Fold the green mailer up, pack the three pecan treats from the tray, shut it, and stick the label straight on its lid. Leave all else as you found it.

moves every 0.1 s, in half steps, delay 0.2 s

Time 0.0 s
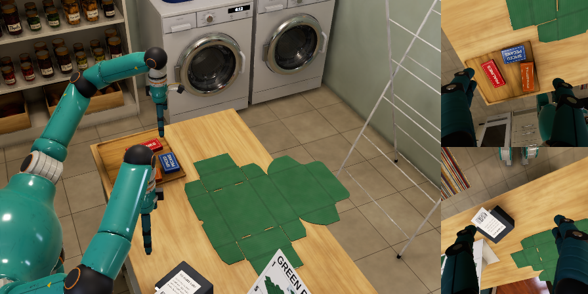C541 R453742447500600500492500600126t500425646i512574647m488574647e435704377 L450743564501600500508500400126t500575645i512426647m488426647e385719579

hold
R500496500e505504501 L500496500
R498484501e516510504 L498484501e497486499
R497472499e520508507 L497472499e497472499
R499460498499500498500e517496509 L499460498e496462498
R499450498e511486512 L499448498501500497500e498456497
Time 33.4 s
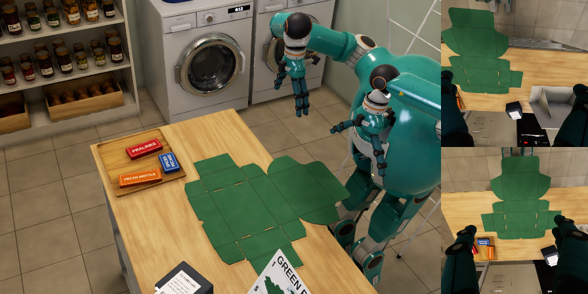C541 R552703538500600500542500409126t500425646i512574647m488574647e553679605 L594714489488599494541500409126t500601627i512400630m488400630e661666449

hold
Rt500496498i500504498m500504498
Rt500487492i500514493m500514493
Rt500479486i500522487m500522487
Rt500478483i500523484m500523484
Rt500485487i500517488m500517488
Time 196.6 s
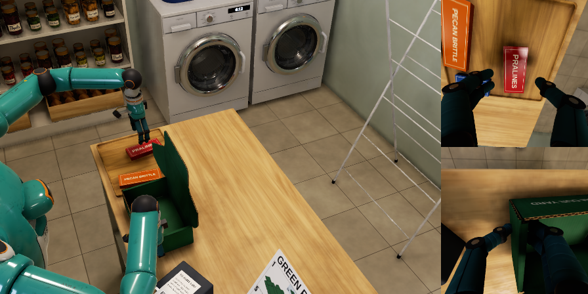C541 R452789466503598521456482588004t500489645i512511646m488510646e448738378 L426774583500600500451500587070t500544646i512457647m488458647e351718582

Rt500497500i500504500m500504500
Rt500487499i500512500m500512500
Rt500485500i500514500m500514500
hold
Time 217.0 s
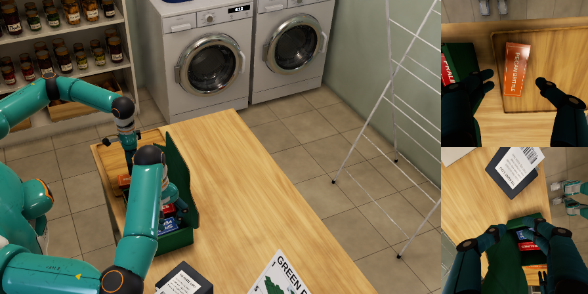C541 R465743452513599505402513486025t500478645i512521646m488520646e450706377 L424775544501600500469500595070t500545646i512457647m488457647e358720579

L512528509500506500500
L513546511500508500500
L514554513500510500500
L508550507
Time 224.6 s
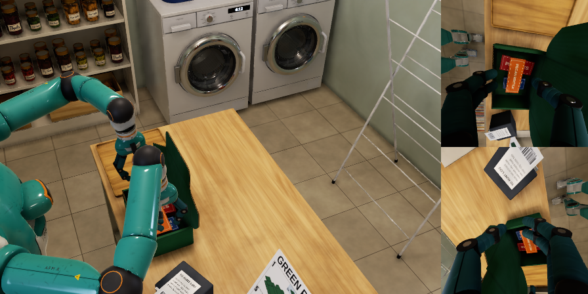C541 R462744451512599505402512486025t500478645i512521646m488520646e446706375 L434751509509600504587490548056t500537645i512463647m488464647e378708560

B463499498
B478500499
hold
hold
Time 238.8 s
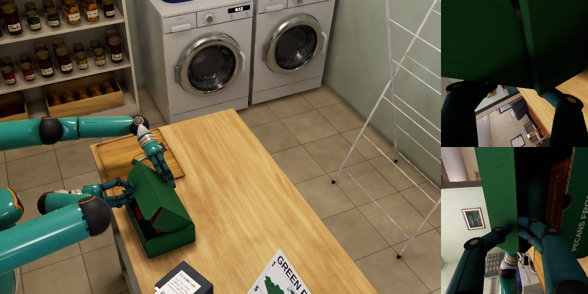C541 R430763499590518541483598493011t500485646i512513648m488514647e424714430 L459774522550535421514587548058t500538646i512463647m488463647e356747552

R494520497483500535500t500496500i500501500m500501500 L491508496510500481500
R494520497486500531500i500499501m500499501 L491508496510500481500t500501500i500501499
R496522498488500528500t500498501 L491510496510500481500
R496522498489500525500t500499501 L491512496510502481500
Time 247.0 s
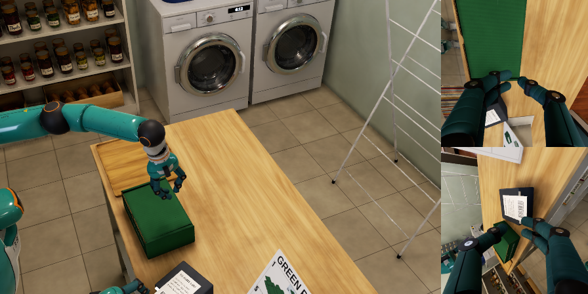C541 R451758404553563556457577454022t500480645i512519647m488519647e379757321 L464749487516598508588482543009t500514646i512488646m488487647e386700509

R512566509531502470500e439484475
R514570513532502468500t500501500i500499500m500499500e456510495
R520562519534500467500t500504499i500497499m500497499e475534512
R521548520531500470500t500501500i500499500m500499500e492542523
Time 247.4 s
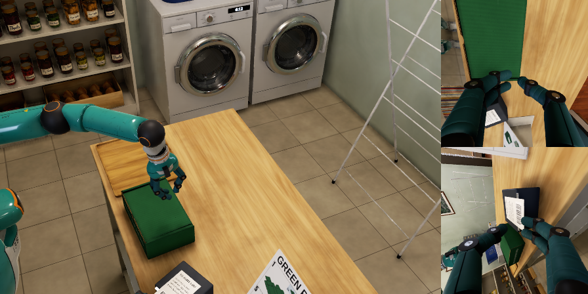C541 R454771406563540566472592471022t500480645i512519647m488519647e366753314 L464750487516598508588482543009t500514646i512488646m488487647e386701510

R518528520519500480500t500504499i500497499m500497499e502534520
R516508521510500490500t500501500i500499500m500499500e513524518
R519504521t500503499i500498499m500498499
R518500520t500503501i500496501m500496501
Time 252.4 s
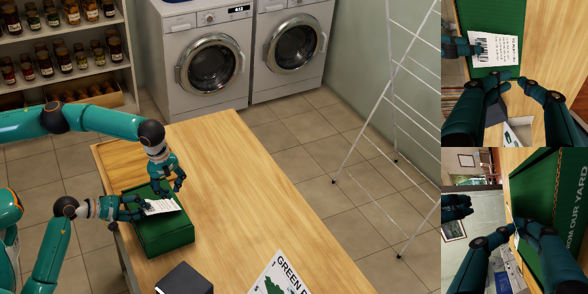C541 R442769489584541536462591484000t500494645i512505646m488510649e373791413 L464749487516598508588482543009t500514646i512488646m488487647e386701509

R500500500498500504500
R500500500
hold
R500500500502502499500
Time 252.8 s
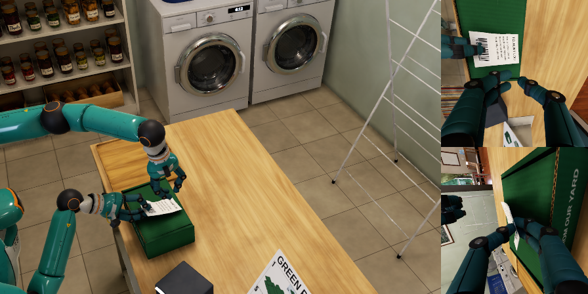C541 R442770489581548534455588481000t500494645i512505646m488510649e374790415 L464749487516598508588482543009t500514646i512488646m488487647e386701509

R499496498512506493500
R497494499523510487500
R496494498528512484500
R496492498524510486500
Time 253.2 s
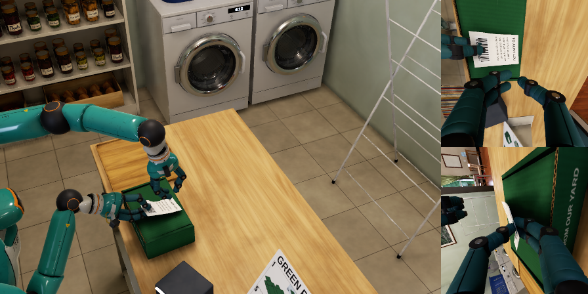C541 R442770489582545534457589486000t500494645i512505646m488510649e373790415 L464749487516598508588482543009t500514646i512488646m488487647e386700509

R500498500512504500500
R505504501500500516500
R505506501494498522500
R501506502492496523500
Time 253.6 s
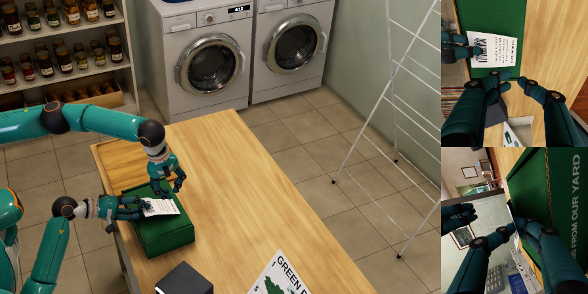C541 R442768488587534535462593503000t500494645i512505646m488510649e369793412 L464749487516598508588482543009t500514646i512488646m488487647e386701509

hold
hold
hold
L497512506499500505500
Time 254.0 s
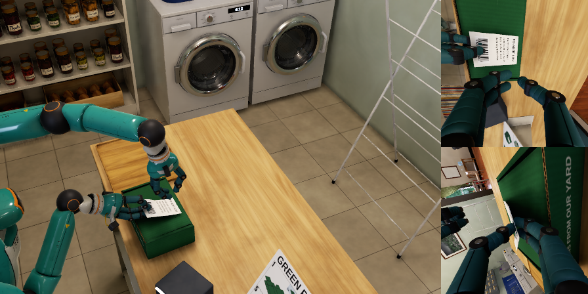C541 R442770489581548535450587498000t500494645i512505646m488510649e371790417 L464749487516598508588482543009t500514646i512488646m488487647e386700509

L496528516496500509500
L495546524494500513500
L494556529493502516500
L492562530493500516500
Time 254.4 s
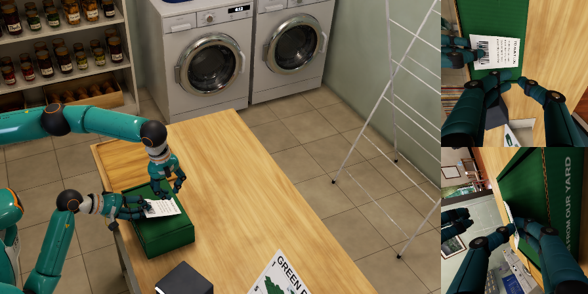C541 R442770489581548535450587498000t500494645i512505646m488510649e371790417 L464752489512599506589486544009t500514646i512488646m488487647e386702509

L492558526494500513500
L495550515495500507500
L499540505
L499530503
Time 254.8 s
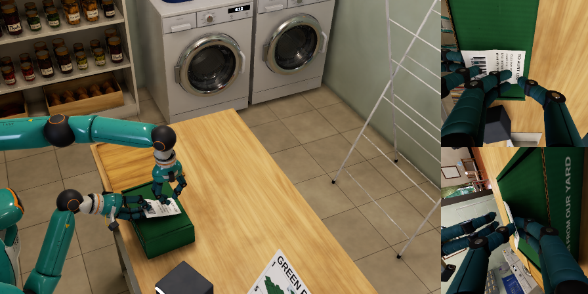C541 R442770489581548535450587498000t500494645i512505646m488510649e371790417 L462765495501600501590499544009t500514646i512488646m488487647e387710505

L500524500
L500520500
L500516500
L501514502
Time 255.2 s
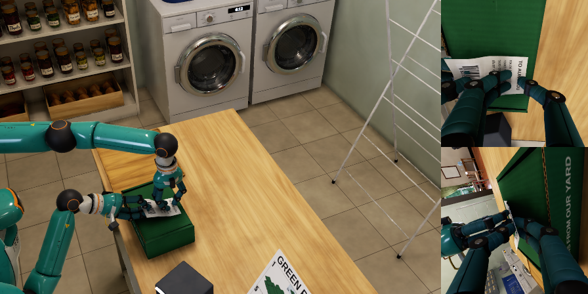C541 R442769489581548535450587498000t500494645i512505646m488510649e371790417 L461772496500600500590500544009t500514646i512488646m488487647e387714505

R501502502 L500518500501500502500
L500520500t500502501
R501500502 L498520501
hold
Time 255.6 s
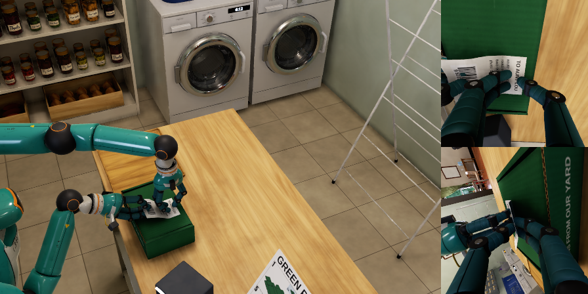C541 R442770489581547535450587498000t500494645i512506647m488510649e371790417 L462774495501600500590499544008t500513645i512488646m488487647e387715503

Lt500503501m500501500
hold
Lt500504502
Rt500503499m500497499 Lt500503501
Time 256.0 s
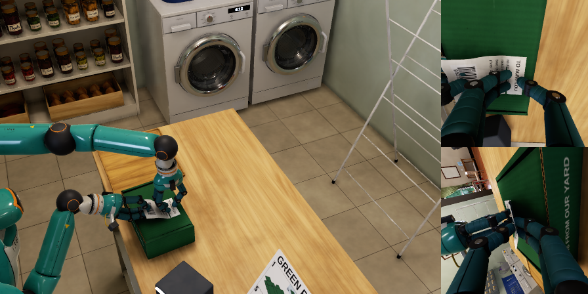C541 R442770489581548535450586498000t500494645i512506647m488510649e371790416 L462774495501600500590499544008t500513644i512488646m488487646e387715503

Rt500501500i500499500m500499500 Lt500499500i500502499m500502499
Rt500499500i500501500m500501500
Rt500498500i500502500m500502500
Rt500496500i500504500m500503500 Li500501500
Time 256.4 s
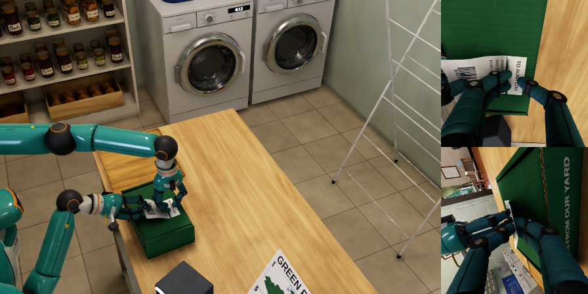C541 R442770489581548535450586498000t500494645i512506647m488510649e371790417 L462774495501600500590499544008t500513644i512488646m488487646e387715503

Rt500495500i500505500m500504500
Rt500493500i500509500m500506499
Rt500494500i500509500m500503498
Ri500509500m500501498
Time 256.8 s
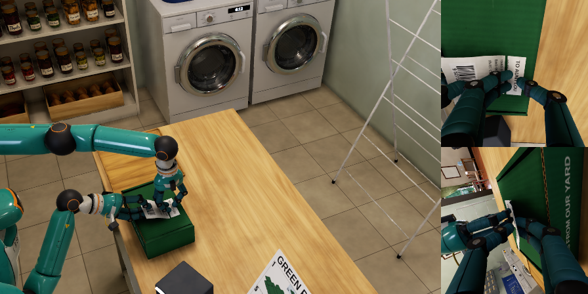C541 R442770489581548535450587498004t500490645i512509646m488513649e371790417 L462774496501600500590499544006t500512643i512489645m488488645e387715503

hold
Rm500497498
R497496499499500503500i500499500
R495494499499500505500i500498500m500497498e513496499
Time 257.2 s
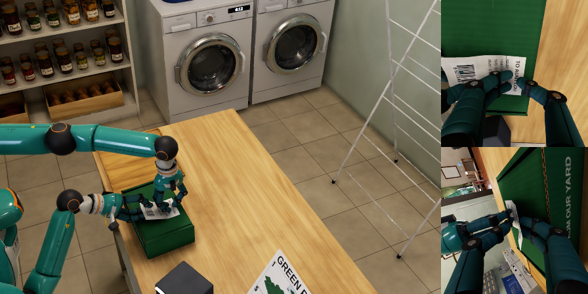C541 R443770489581547535450587498016t500484645i512518646m488517647e371790417 L462774496501600500590499544005t500512643i512489645m488488645e387715503

R489494497i500497500e518498492
R483494494m500496498e512502489
R478496494
R474496494m500495497
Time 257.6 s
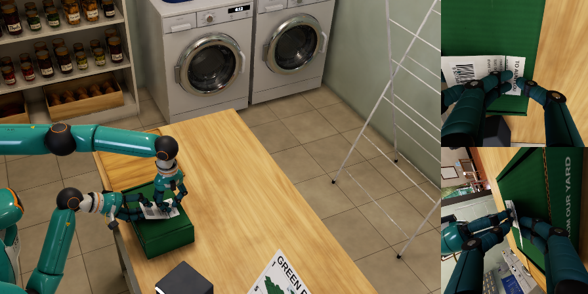C541 R442769489580549534448586497015t500484645i512517646m488517647e373790416 L462774496500600500590499544004t500510643i512490645m488489645e387715503

R468496493 Lm500500501
R467496491
R464496489498498504500
R460494486498498508500
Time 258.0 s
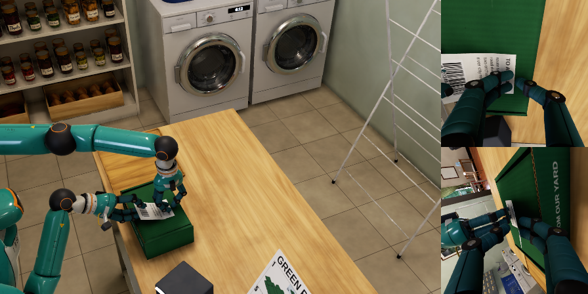C541 R437769487580549534448586498014t500484645i512515646m488515646e372791415 L462774495500600500590500544002t500510643i512491644m488490644e387715503

R460484486496498516500m500499500e502492520
R464476489494498522500m500500501e522482531
R480484493495498515500m500501501e520484523
R494496497497498506500m500501501e508494509
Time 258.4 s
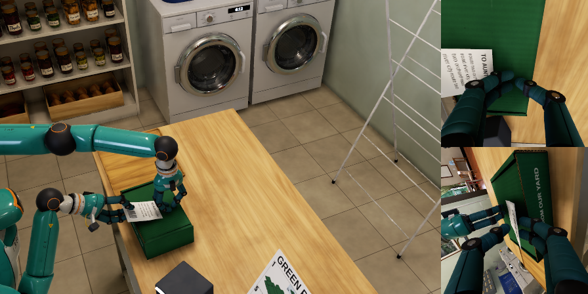C541 R428766484576555535443582495012t500484645i512515646m488512645e370791416 L462774495501600500590499544002t500510643i512491645m488490645e387715503

Rm500501501
Rm500502501
hold
hold
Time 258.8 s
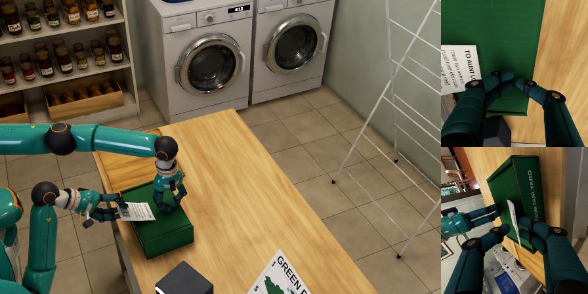C541 R425764483572561534438578492013t500484645i512515646m488513646e372789419 L462774495501600500590499544002t500510643i512491645m488490645e387715504

hold
R504500502
hold
R503502501m500501500
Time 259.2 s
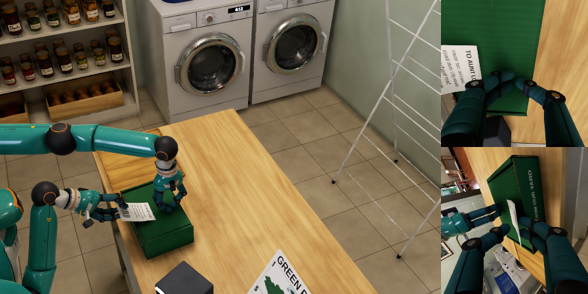C541 R425764483572561534438578492014t500484645i512515646m488515647e373789419 L462774495501600500590499544002t500510643i512491645m488490645e387715504

hold
hold
Rt500502500i500498500m500498500
Rt500505500i500496500m500495500
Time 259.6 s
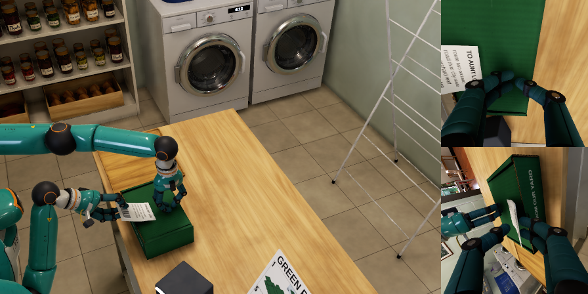C541 R425764483572561534438578492014t500484645i512515646m488515647e373789419 L462774495501600500590499544002t500510643i512491645m488490645e387715504

hold
Rt500505500i500496500m500495500
Rt500505500i500496500m500495500
Rt500505500i500496500m500495500
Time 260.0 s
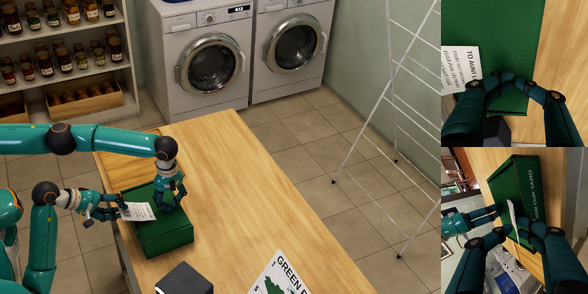C541 R425764483572561534438578492006t500489645i512512646m488511647e373789419 L462774495501600500590499544002t500510643i512491645m488490645e387715504

Rt500504500i500496500m500495500 L500514500
R504502500504504486500t500501500i500496500m500501500 L497500499
R507502500509506467500t500501499i500499500m500498499 L495480499
R514502504515506457500t500504498i500498499m500496498 L495458499t500504502i500497501m500497501
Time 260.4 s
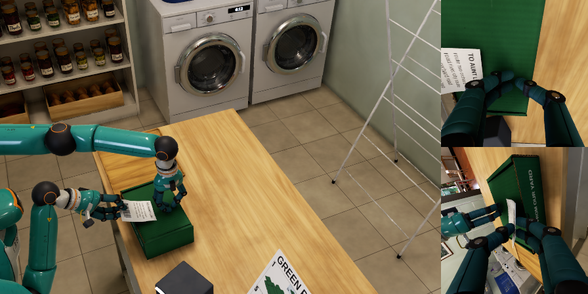C541 R425764483573560534439579493000t500493646i512508647m488507647e373789419 L462774495500600500590500544002t500510643i512491645m488490645e387715503

R517504506515506457500i500499499 L494446497
R514506504509504472500 L494464497i500497501m500498501
hold
Ri500498499
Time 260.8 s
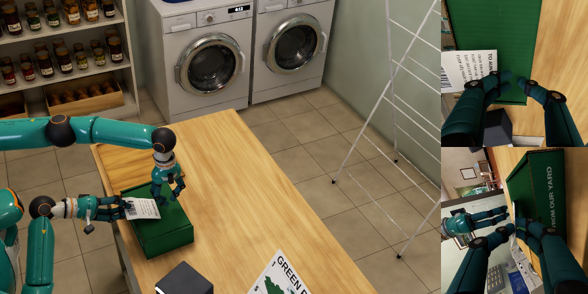C541 R428764484588533534464593504000t500493645i512508646m488507647e373793407 L460765495500600500590500544009t500514645i512488646m488487646e387711508

R500504500500500500500
hold
R500502500
hold
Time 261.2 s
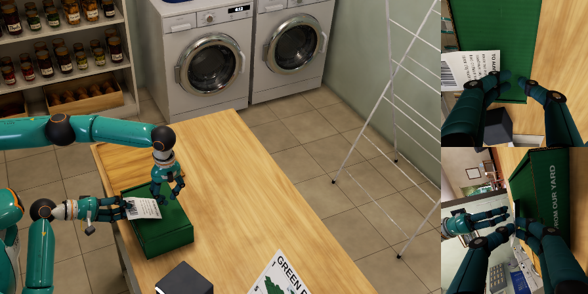C541 R429764484589530535466594505000t500493645i512508646m488507647e373793405 L460765495500600500590500544010t500514645i512487646m488487647e387710508

hold
R498502501 L500504500
hold
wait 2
R516502504481492479500
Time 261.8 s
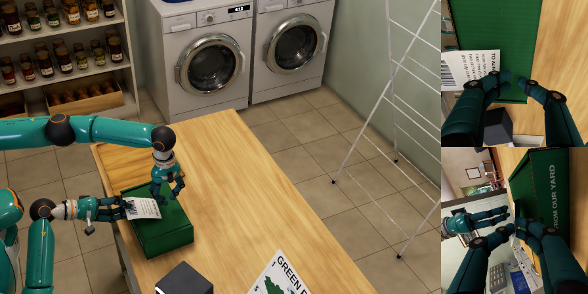C541 R429764484589531535466594505000t500493645i512508646m488507647e373793405 L460765495500600500590500544010t500514645i512487646m488487647e387711508

R533502509464484461500
R547506514472488472500
R550510519488496495500
R537514516492500514500
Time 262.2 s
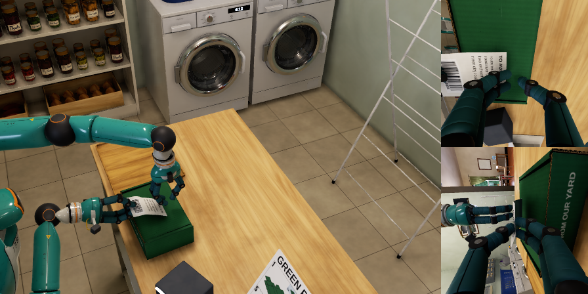C541 R433765486591520536483598487000t500493645i512508646m488507647e380792401 L460765495500600500590500544010t500514645i512487646m488487647e387711508

R519514510491502524500
R509512504489502529500
R505510501490502527500
R504506502491502521500
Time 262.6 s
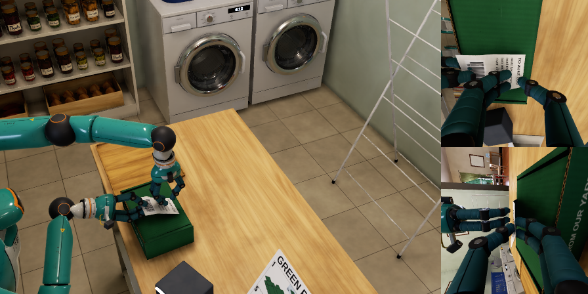C541 R440767489588533534473594480000t500493645i512508646m488507647e385789404 L460765495500600500590500544010t500514645i512487646m488487647e387711508

R502506503492502518500
R501502502495500512500
hold
hold
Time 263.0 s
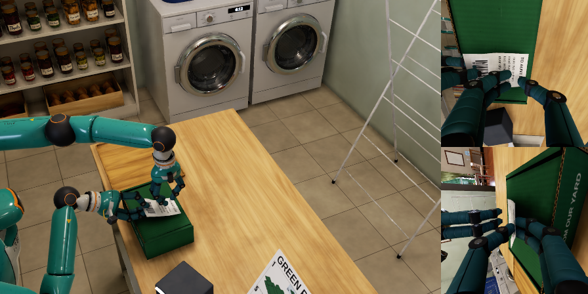C541 R441769489582548531458587475000t500493645i512508646m488507647e386787412 L460765495500600500590500544010t500514645i512487646m488487647e387711508

hold
hold
L499520503
L498538504
L498538504
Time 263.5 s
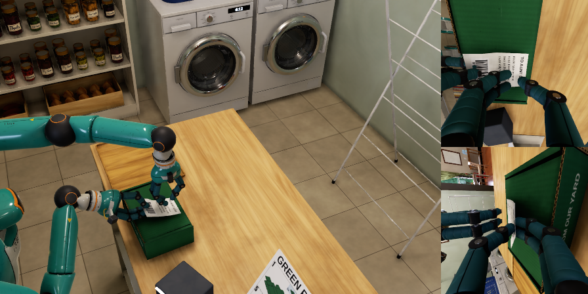C541 R441769489582549531458587475000t500493645i512508646m488507647e386787412 L460765495500600500590500544010t500514645i512487646m488487647e387711508

L498526501e500506507
L498520501
L500516500
L499516498
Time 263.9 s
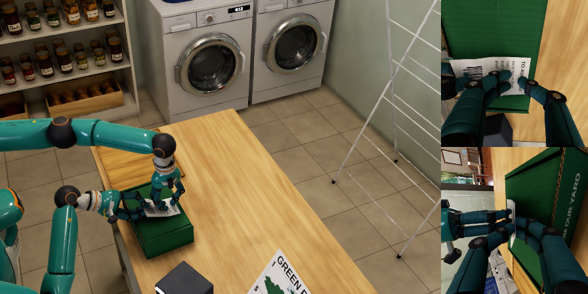C541 R441769489582549531458587475000t500493645i512508646m488507647e386787412 L460773496500600500590500544010t500514645i512487646m488487647e387714510

L499518498t500501501
L499518498
Rt500503499m500498499 Lt500500501i500501500m500502500
Rt500501500i500499500m500499500 Lt500499500i500502499m500503499
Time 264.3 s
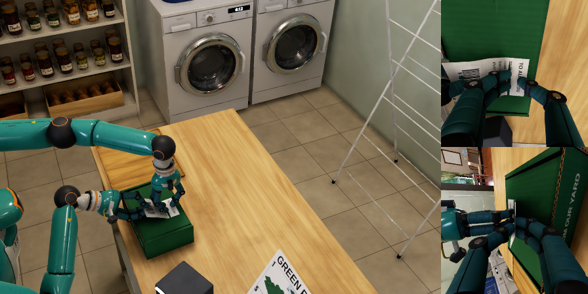C541 R441769489582548531458587475000t500493645i512508646m488506647e386786412 L460774496501600500590499544009t500513644i512487646m488487646e386714510

Rt500499500i500501500m500501500
Rt500498500i500502500m500502500
Rt500496500i500504500m500504500 L498518497
Rt500495500i500505500m500505500
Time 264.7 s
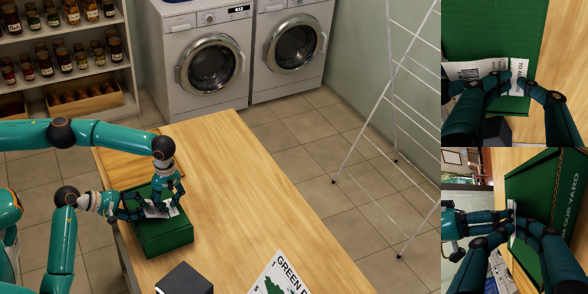C541 R441769489582549531458587475000t500493646i512508647m488507647e386787412 L460774496501600500590499544007t500512644i512488646m488488646e386714510

Rt500493500i500508500m500506500
Ri500508500
hold
Ri500504500m500501500
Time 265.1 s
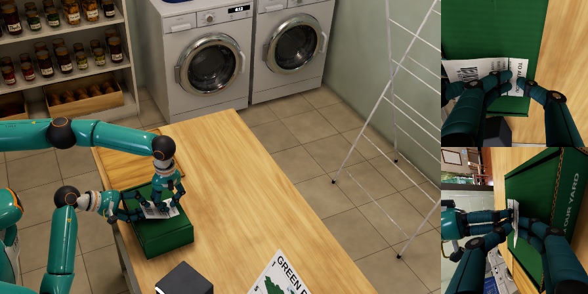C541 R441769489582549531458587475009t500487646i512514646m488512647e386787412 L460774496501600501590499544006t500512643i512489645m488489645e387715510

hold
hold
Ri500497500m500499499
R502500499i500496500
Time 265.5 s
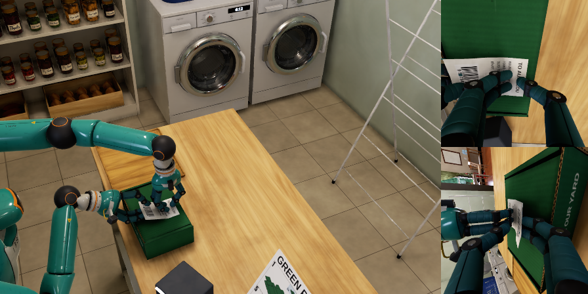C541 R441769489582549531458587475016t500484646i512519646m488516647e386787412 L460774496501600501590499544006t500512643i512489645m488489645e387715510

Ri500496500
hold
hold
hold
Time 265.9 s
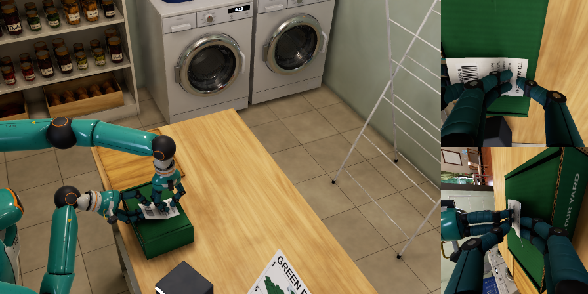C541 R441769489582548531458587475015t500484646i512516646m488515647e386787412 L460774496501600501590499544006t500512643i512489645m488489645e387715510

R502498499
hold
hold
hold
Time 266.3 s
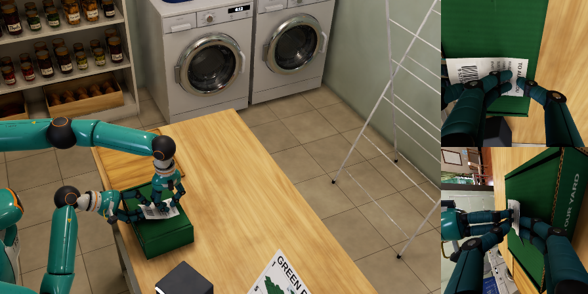C541 R441769489582548531458587475014t500484646i512515646m488515646e386787412 L460774496501600501590499544006t500512643i512489645m488489645e387715510

R466500485
R436500470e464520486
R446498478
R473496493m500497498
